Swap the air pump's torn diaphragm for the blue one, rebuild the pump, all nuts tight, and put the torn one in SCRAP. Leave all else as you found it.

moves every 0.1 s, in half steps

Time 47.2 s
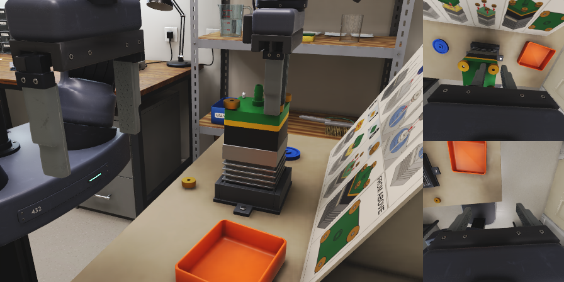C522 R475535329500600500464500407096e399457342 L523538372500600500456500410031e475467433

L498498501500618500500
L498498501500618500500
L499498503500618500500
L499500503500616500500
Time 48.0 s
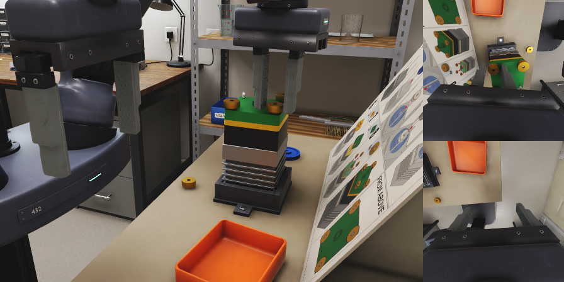C522 R475535329500600500464500407096e399457342 L522538372500600500422499563031e483471439

L499498503500618500500
L498500501500618500500
L498500501498618501500
L498498501498618501500
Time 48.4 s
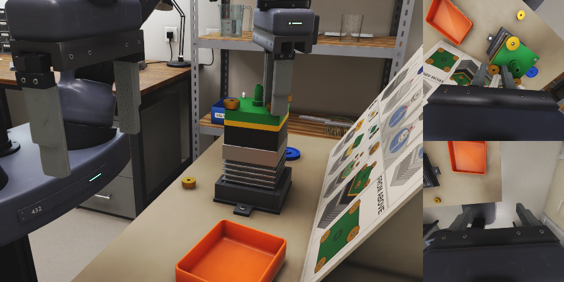C522 R475535329500600500464500407096e399457342 L522538372499600500489500599031e487473441

L499498503499620498500
L499498503499610498469
L496500501500570500500
L498500501
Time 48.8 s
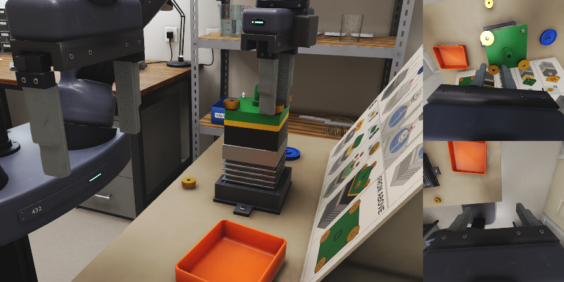C522 R475535329500600500464500407096e399457342 L522538372500600500561500580031e490476443

hold
L499498503
hold
L498498501500492500500
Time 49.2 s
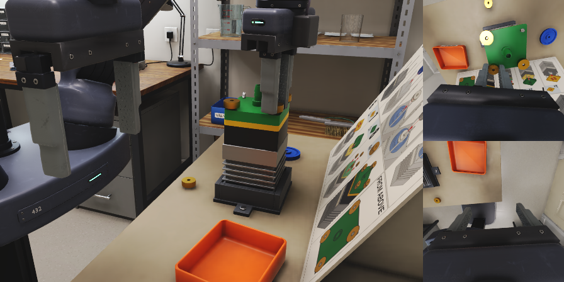C522 R475535329500600500464500407096e399457342 L523538372500600500560500580021e490476443

L498498501500450500500
L498498501500406500500
L498498501500388500500
L498498501500384500500
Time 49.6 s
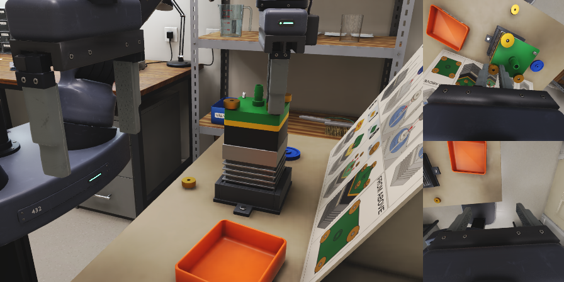C522 R475535329500600500464500407096e399457342 L523538372500600500494500600021e488474442

L499498503500382500500
L499498503500384500500
L499498503500384500500
L498498501500382500500
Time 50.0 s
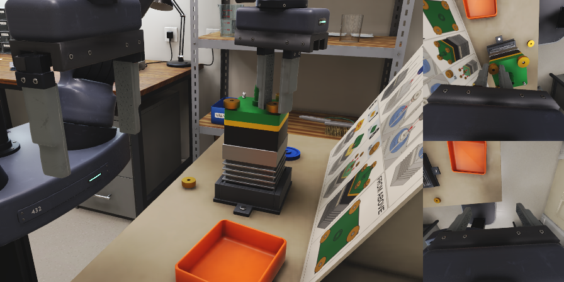C522 R475535329500600500464500407096e399457342 L523538372500600500425500567021e484471440

L498498501500384500500
L498498501500380500500
L499498503500382500500
L499498503500382500500
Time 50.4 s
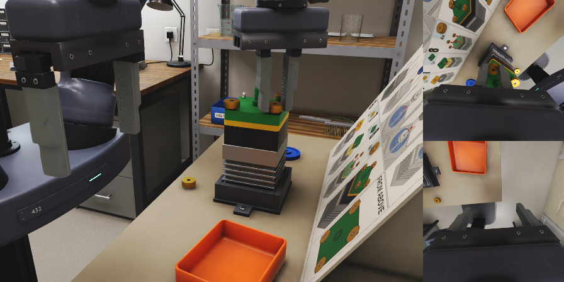C522 R475535329500600500464500407096e399457342 L523538372500600500404500473021e479469437

L499498503500384500500
L498498501500382500500
L498498501500382500500
L498498501500384500500
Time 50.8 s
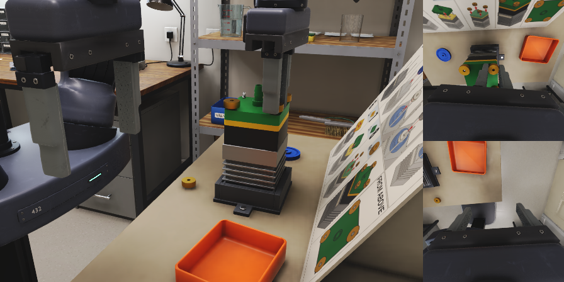C522 R475535329500600500464500407096e399457342 L523538372500600500461500408021e475467433

L499498503500382500500
L499498503500380500500
L499498503500384500500
L498498501500384500500
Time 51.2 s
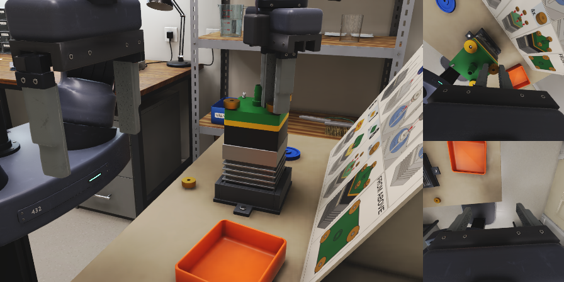C522 R475535329500600500464500407096e399457342 L523538372500600500548500412021e471466430

L498498501500382500500
L498498501500380500500
L499498503500384500500
L499498503500390500510
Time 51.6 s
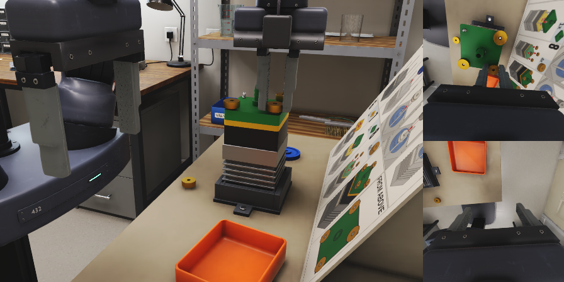C522 R475535329500600500464500407096e399457342 L523538372500600500598500482021e467466425

L499498503500434500500
L498498501500474500500
hold
hold
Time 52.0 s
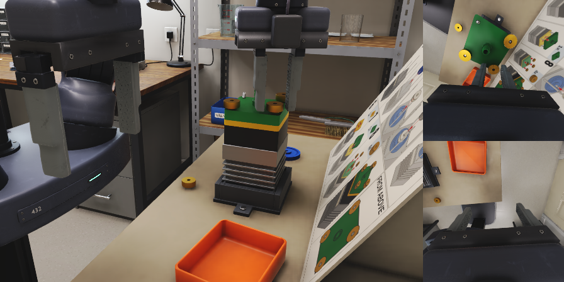C522 R475535329500600500464500407096e399457342 L522538371500600500600500503031e465466424

hold
L499498503500510500500
L499498503500550500500
L499498503499594498500
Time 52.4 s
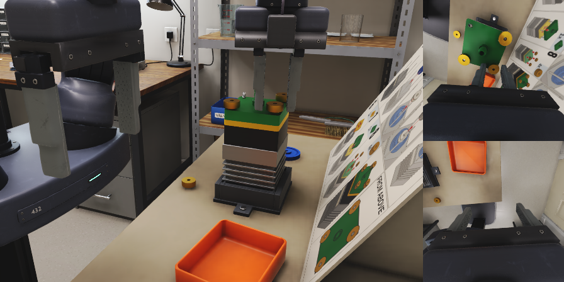C522 R475535329500600500464500407096e399457342 L522538371500600500599500486031e466466425

L499500503499614498500
L499500503500618500500
L499498503500616500500
L499498503500618500500
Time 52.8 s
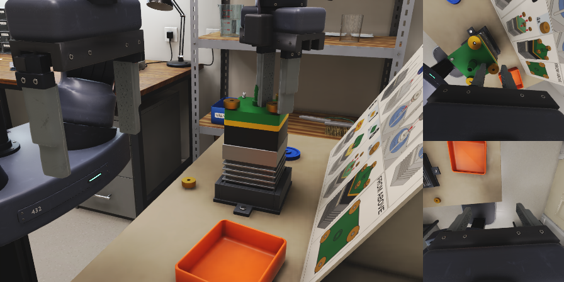C522 R475535329500600500464500407096e399457342 L522538372500600500543500410031e470466429

L499500503500616500500
L499498503500620500500
L499498503500616500500
L499498503500618500500
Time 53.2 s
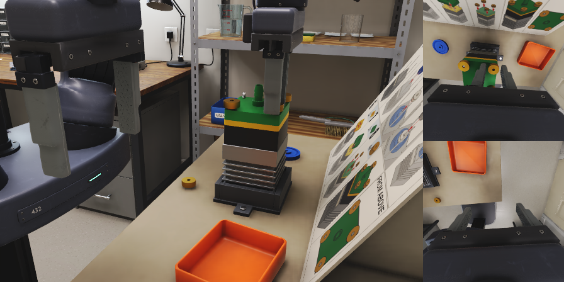C522 R475535329500600500464500407096e399457342 L523538372500600500455500411031e475467433

L498498501500616500500
L498498501500616500500
L499500503499616498500
L499500503499618498500
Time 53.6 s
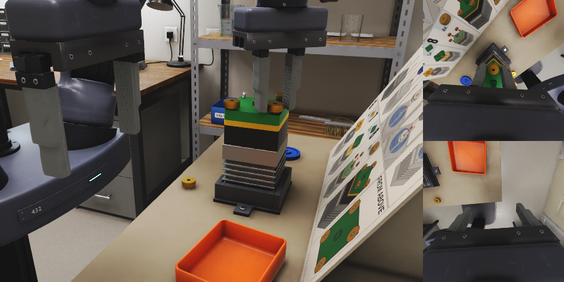C522 R475535329500600500464500407096e399457342 L523538372500600500402500478031e479469437

L498498501500616500500
L498498501500618500500
L499500503500620500500
L499500503500620500500
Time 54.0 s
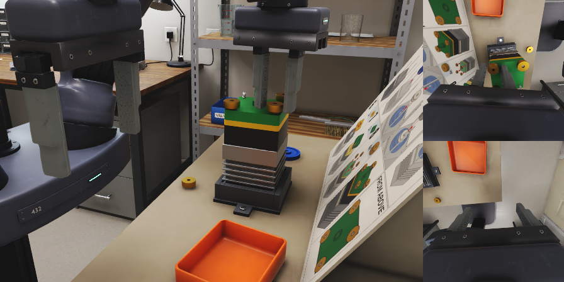C522 R475535329500600500464500407096e399457342 L522538372499600500423500564031e483471439

L498498501499618498500
L498498501499616498500
L497500503500618500500
L499500503500618500500
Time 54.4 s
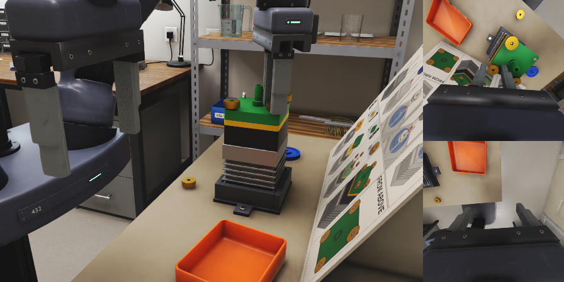C522 R475535329500600500464500407096e399457342 L522538372500600500491500600031e487473442

L498498501500616500500
L498498501500610500469
L498498501499570498500
hold
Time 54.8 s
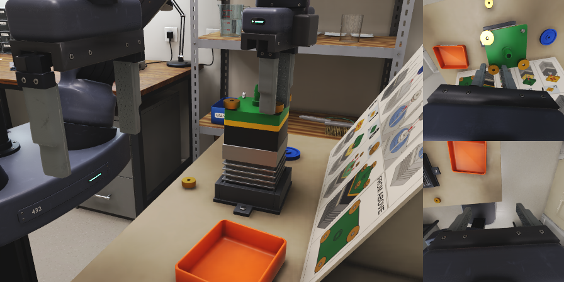C522 R475535329500600500464500407096e399457342 L522538372500600500561500579031e490476443

L499498503500502500500
hold
hold
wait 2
L498500501500450500500
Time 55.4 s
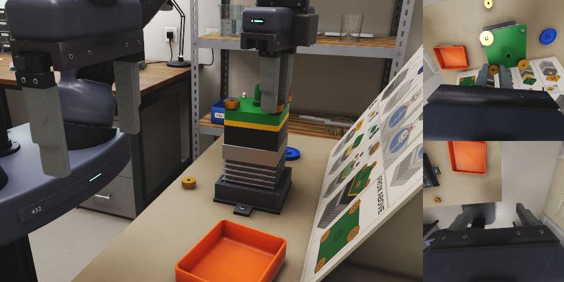C522 R475535329500600500464500407096e399457342 L522538372500600500561500580022e490476443

L498500501500400500500
L498500501500384500500
L499500503500384500500
L499500503500384500500
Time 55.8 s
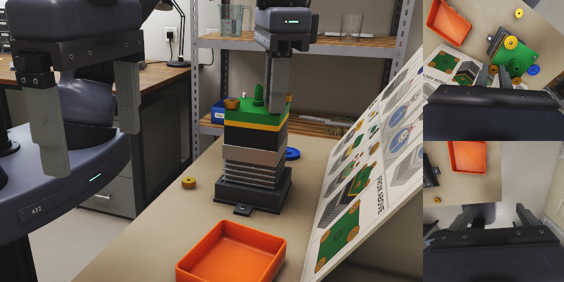C522 R475535329500600500464500407096e399457342 L522538372500600500483500599022e487473441

L499500503500382500500
L499500503500380500500
L499500503500382500500
L499500503500382500500
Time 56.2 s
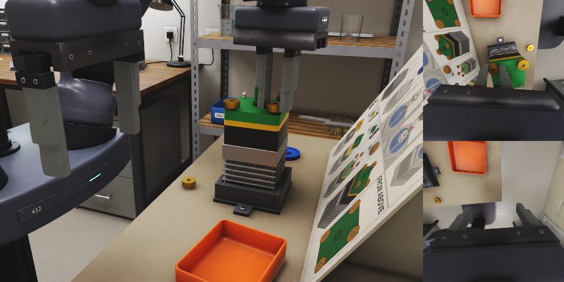C522 R475535329500600500464500407096e399457342 L522538371500600500413500549022e483470439

L499500503500382500500
L499500503500382500500
L497500503501382502500
L497500503501382502500
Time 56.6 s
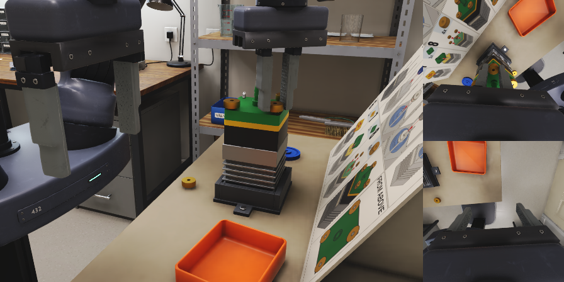C522 R475535329500600500464500407096e399457342 L523538372500600499404500473022e478468436

L497500503500382500500
L497500503500384500500
L497500503501382502500
L497500503501384502500
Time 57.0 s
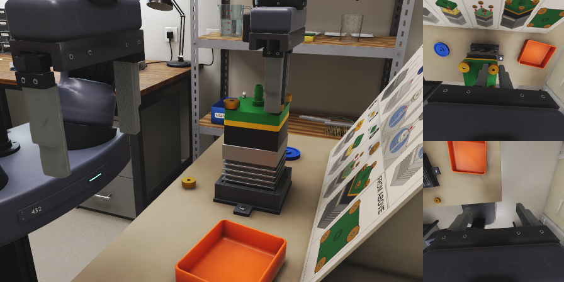C522 R475535329500600500464500407096e399457342 L523537372500600500472500404021e474467433

L497500503500382500500
L496500501500384500500
L496500501500380500500
L496500501500384500500
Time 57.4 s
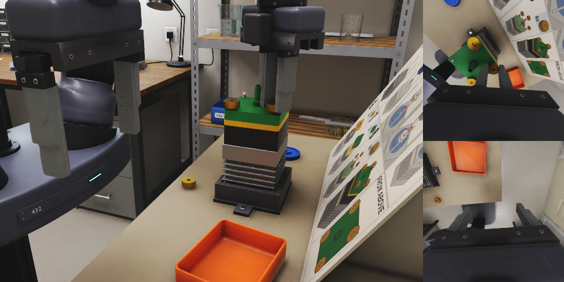C522 R475535329500600500464500407096e399457342 L523537372501600500558500419021e470466429

L498500501500384500500
L498500501500382500500
L498500501498392501510
L498500501498432501500
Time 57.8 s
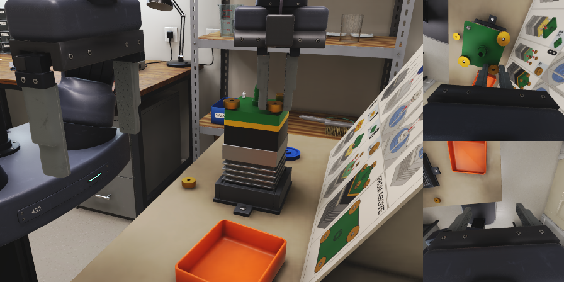C522 R475535329500600500464500407096e399457342 L523537372500600500600500492021e465466424

L498500501500476500500
hold
hold
L499498503
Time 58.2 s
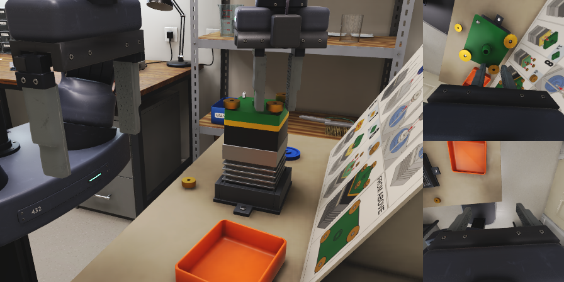C522 R475535329500600500464500407096e399457342 L522538371500600500600500502031e465466424

L499498503500508500500
L499498503500548500500
L499498503500590500500
L499498503500608500500
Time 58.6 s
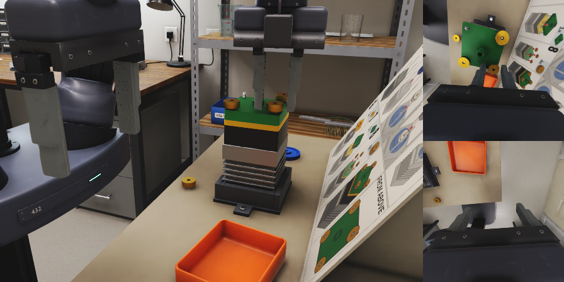C522 R475535329500600500464500407096e399457342 L522538372500600500595500468031e467466426

L499498503500614500500
L499498503500612500500
L499498503500612500500
L499500503500612500500
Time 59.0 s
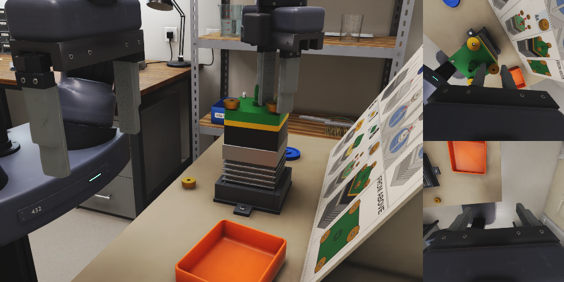C522 R475535329500600500464500407096e399457342 L522537372500600500547500412031e471466430

L499500503500612500500
L498498501500612500500
L498498501500612500500
L499498503500610500500
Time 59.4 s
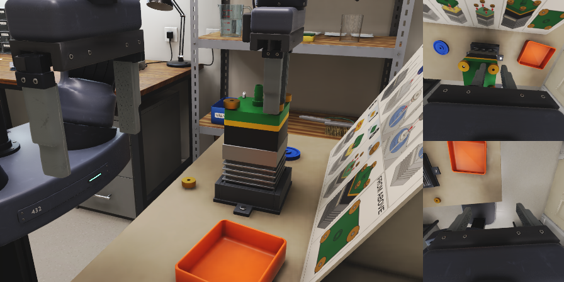C522 R475535329500600500464500407096e399457342 L522538372500600500454500411031e475467434

L499498503500612500500
L498498501500614500500
L498500501500612500500
L499500503500610500500
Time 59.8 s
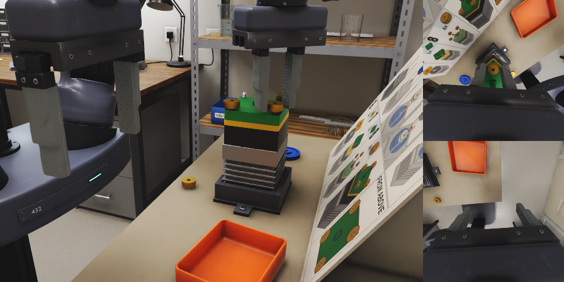C522 R475535329500600500464500407096e399457342 L522537372500600500403500476031e479469437

L499500503500612500500
L498498501500612500500
L498498501500612500500
L499498503500614500500
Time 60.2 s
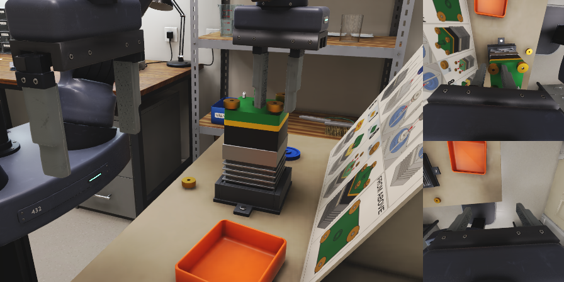C522 R475535329500600500464500407096e399457342 L522537372500600500418500558031e483471439

L499500503500612500500
L498500501500612500500
L498498501500604500469
L499498503498566501500
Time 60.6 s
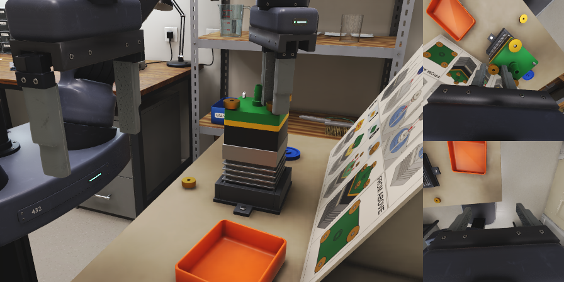C522 R475535329500600500464500407096e399457342 L522538372500600501479499598031e487473441

hold
L498498501499502498500
hold
L496498501500500500500
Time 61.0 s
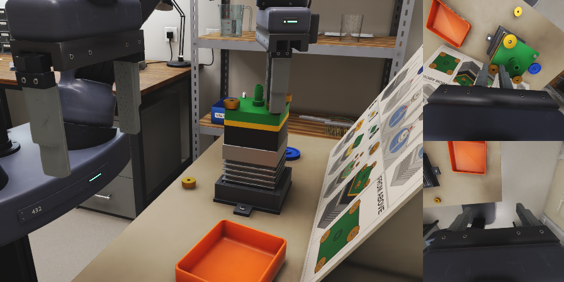C522 R475535329500600500464500407096e399457342 L523537372500600500498500600021e487473442

L496498501500492500500
L496498501500450500500
L496498501500408500500
L496498501500390500500
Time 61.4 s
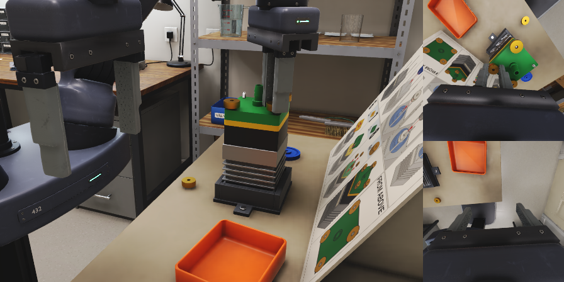C522 R475535329500600500464500407096e399457342 L523537372500600500473500596021e486472441

L496498501500384500500
L496498501500384500500
L498498501500382500500
L498498501498384501500
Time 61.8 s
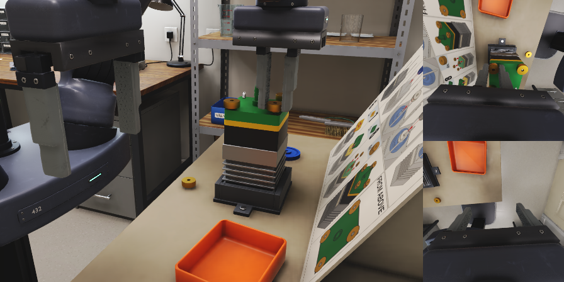C522 R475535329500600500464500407096e399457342 L523537372500600500405500531021e482470438

L498498501498382501500
L498498501500382500500
L498498501500386500500
L498498501500386500500
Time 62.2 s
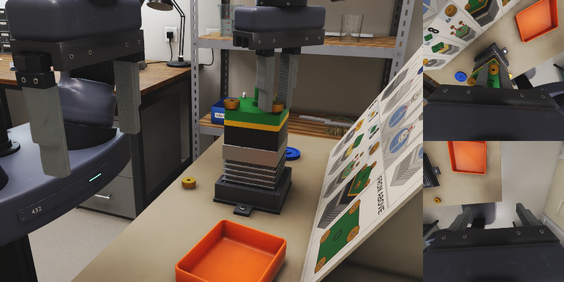C522 R475535329500600500464500407096e399457342 L523537372500600500417500445021e477468435

L498498501500386500500
L498498501498382501500
L498498501498384501500
L499498503500386500500
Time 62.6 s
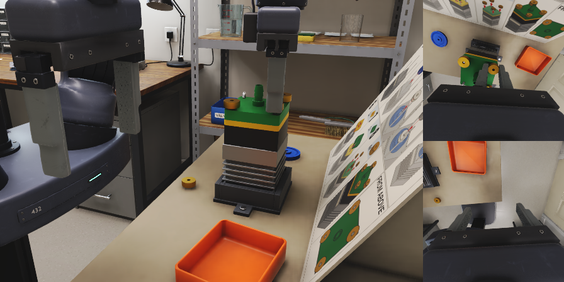C522 R475535329500600500464500407096e399457342 L522537372500600500478500402021e473467432

L499498503500384500500
L499498503500384500500
L499498503500384500500
L499498503500386500500
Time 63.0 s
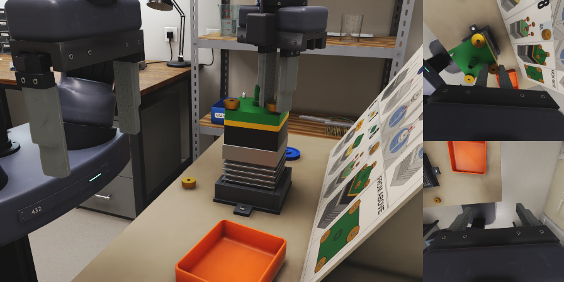C522 R475535329500600500464500407096e399457342 L522537372500600500561500421021e469466428

L499498503500388500500
L498496501500406500500
L498494501500432500500
L499494503499460498500
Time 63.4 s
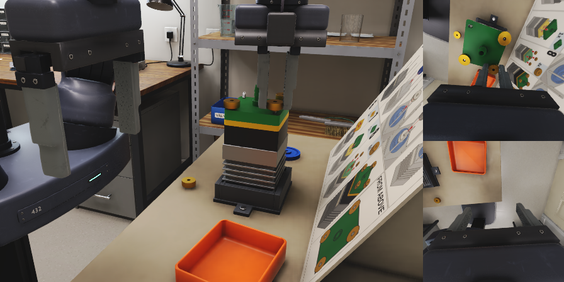C522 R475535329500600500464500407096e399457342 L522537372500600500600500491021e466466424

hold
hold
hold
L498488501
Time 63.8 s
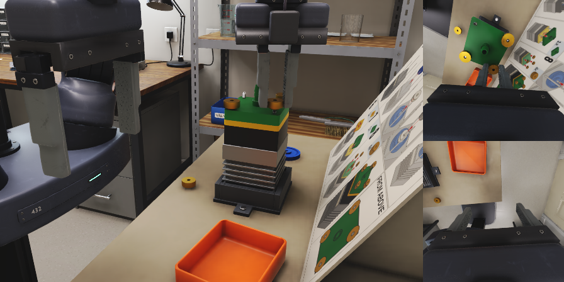C522 R475535329500600500464500407096e399457342 L523537372500600500600500496021e465466425

L497476503500506500500
L488460513500532500500
L474448529500564500500
L454454549500588500500
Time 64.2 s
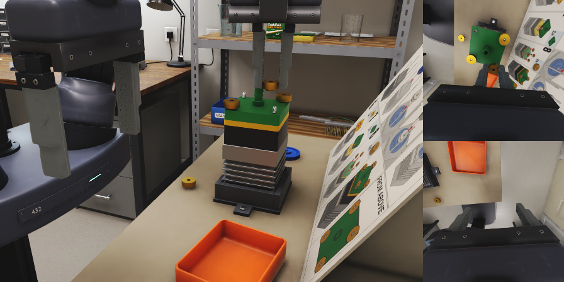C522 R475535329500600500464500407096e399457342 L521530373501600500598499479021e464463429

L437472566501600502500
L429492573501604502500
L432512570500606500500
L443542559500604500500
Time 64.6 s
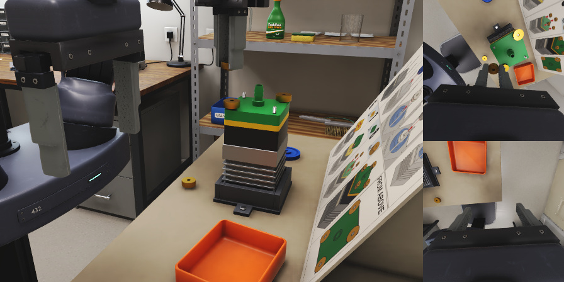C522 R474535329500600500464500407096e399457342 L507526387500600500557499418021e458455450

L456566548502602499500
L466584534502602499500
L475594524501598502500
L483604517501564502500
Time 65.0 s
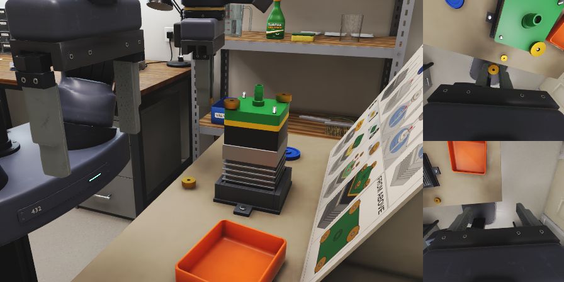C522 R475535329500600500464500407096e399457342 L498545397500600500473500404021e459455457

L490608512500522500500
L492602507
L495590504
L497566503
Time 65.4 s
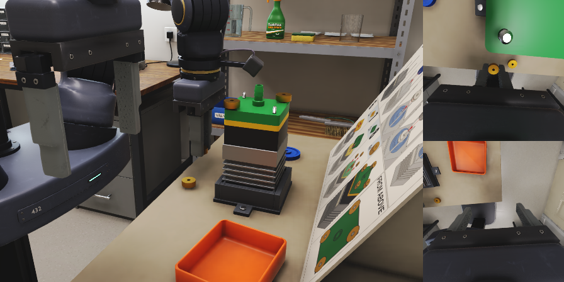C522 R475535329500600500464500407096e399457342 L496567398500600500463500407021e465458449

L499546503
L499526503
L498516501499500498513
hold
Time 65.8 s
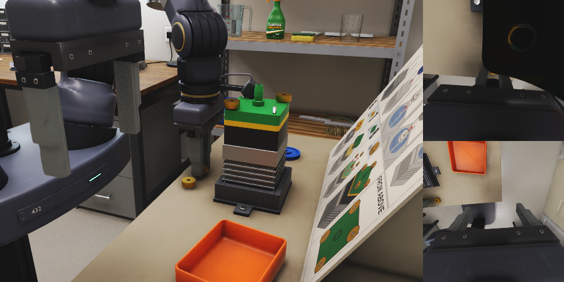C522 R475535329500600500464500407096e399457342 L496575399500600500464500407021e468460445

hold
hold
hold
hold
L499488503
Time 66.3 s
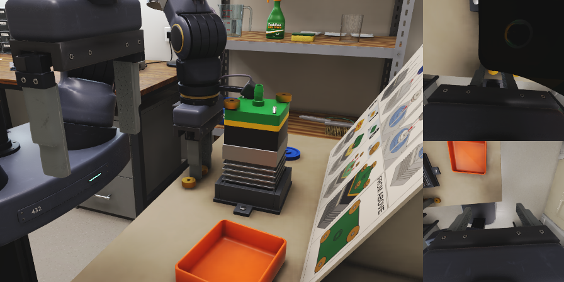C522 R475535329500600500464500407096e399457342 L496575398500600500464500407034e468460445

L499476503
L498462501
L498450501500506500500
L500436500500526500500
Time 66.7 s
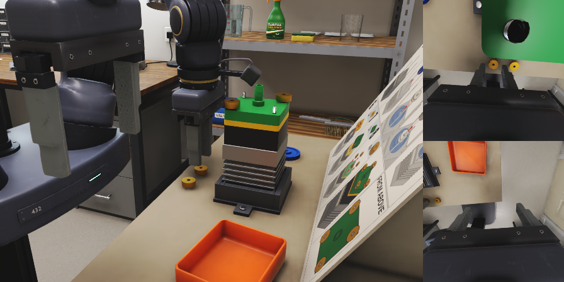C522 R475535329500600500464500407096e399457342 L496569399501600500463500407034e465458450

L502424499500552500500
L504418499500580500500
L508420499501598502500
L512422498501604502500
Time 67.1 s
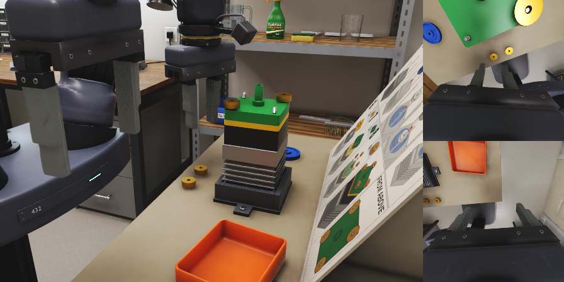C522 R475535329500600500464500407096e399457342 L497550398500600500419500442034e463456459

L515422495500606500500
L522426490499604498500
L530430489499606498500
L541436485502606499500e518506485
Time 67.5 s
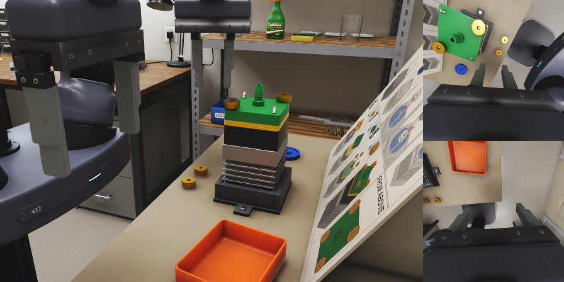C522 R475535329500600500464500407096e399457342 L503534396500600499402500518034e464457463

L551444482502608499500
L559460476500606500500
L567474473500608500500
L571494472499606498500
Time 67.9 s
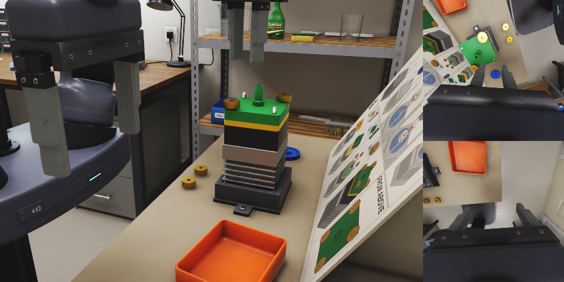C522 R475535329500600500464500407096e399457342 L516524391499600500446499584034e473460456

L568512475499604498500
L551536482500604500500
L530554489500594500500
L513550495499558498500
